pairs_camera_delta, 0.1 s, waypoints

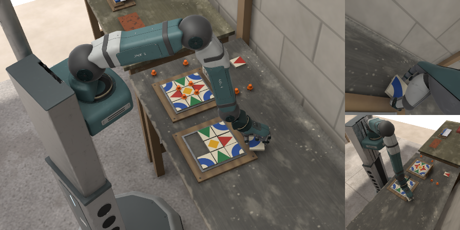R 320 104 1599, 7 62 78, 100 0 -9, 34, tips 16 14 124, 15 80 125, 6 45 63. Base. Camera 1340, -7 -66 -75

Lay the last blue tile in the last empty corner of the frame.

position x=-73 y=-10 z=+10 rotation rx=-1.4 ry=-2.0 rz=-1.0 grip=-15 thumb thumb_x=+0 thumb_y=+11 thumb_z=-1 index index_x=+1 index_y=-12 index_z=-1 | base forward=+0 left=+0 turn_left=+0.0
